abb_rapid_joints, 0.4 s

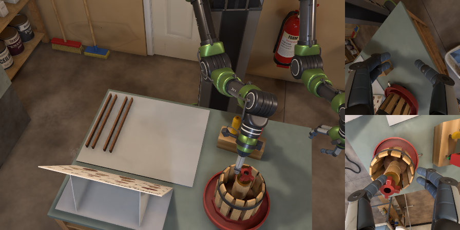R joints -16 43 79 -25 -90 -145, 720 -89 258, 0 1 -100, -89 45 1, 64, tips 0 -43 146, 12 38 146, -12 38 146. L joints 6 29 86 -5 -103 -153, 589 252 145, -37 -27 -89, 73 50 -46, 52, tips 0 35 146, 12 -34 146, -12 -34 147. Torso joints 698. Base. Camera 1263 -337 1233, -60 2 -80, 3 100 0
T_ROB_R: MoveAbsJ [-15.6,43.4,79.0,-25.0,-90.4,-144.8], vmax, fine, tool0;
T_ROB_R: g_MoveTo 63.6;
T_ROB_R: Set_thumb [0.0,-42.8,145.9];
T_ROB_R: Set_index [11.5,37.8,146.5];
T_ROB_R: Set_middle [-11.5,37.9,146.4];
T_ROB_L: MoveAbsJ [6.1,28.6,86.3,-5.3,-103.2,-153.1], vmax, fine, tool0;
T_ROB_L: g_MoveTo 51.8;
T_ROB_L: Set_thumb [0.0,35.3,145.5];
T_ROB_L: Set_index [11.5,-33.5,146.3];
T_ROB_L: Set_middle [-11.5,-33.9,146.6];
Set_torso [697.6];
Set_base [0.0,0.0,0.0];

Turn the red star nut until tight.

T_ROB_R: MoveAbsJ [-19.5,43.7,78.2,-25.4,-90.7,-144.1], vmax, fine, tool0;
T_ROB_R: g_MoveTo 59.0;
T_ROB_R: Set_thumb [0.0,-38.3,144.9];
T_ROB_R: Set_index [11.5,38.2,146.5];
T_ROB_R: Set_middle [-11.5,38.2,146.4];
T_ROB_L: MoveAbsJ [6.1,28.6,86.1,-5.3,-103.1,-153.1], vmax, fine, tool0;
T_ROB_L: g_MoveTo 52.0;
T_ROB_L: Set_thumb [0.0,35.8,145.3];
T_ROB_L: Set_index [11.5,-33.8,146.4];
T_ROB_L: Set_middle [-11.5,-33.7,146.9];
Set_base [0.0,0.1,0.0];
